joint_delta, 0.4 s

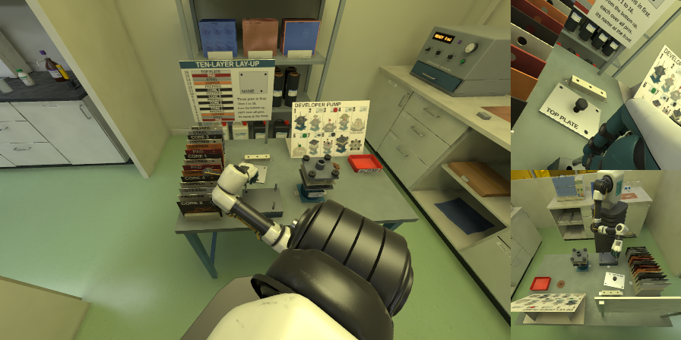R joints -2 19 113 -24 -92 65, 385 -429 122, 7 -16 -98, 39 -90 17, 0, tips 16 37 125, 21 47 124, 4 53 126, -13 47 121, -28 49 109. Torso joints 441. Base. Head -52 46. Camera 41 -68 706, 43 -55 -72, -78 -62 0

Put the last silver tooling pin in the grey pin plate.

R523512475548468482500t500509498i500499499m501493497r500500500l500500500 B500500500
